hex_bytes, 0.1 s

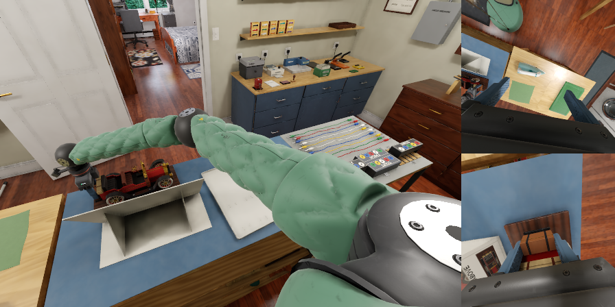R -578 705 548, 0 100 0, -45 0 90, 59. L -759 134 -104, 0 100 0, -83 0 -56, 110. Base. Head -34 41. Camera 789, 1 66 75, 100 -1 0

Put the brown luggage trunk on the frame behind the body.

8077FF8168008008008F3800800800800800800000800800800800800
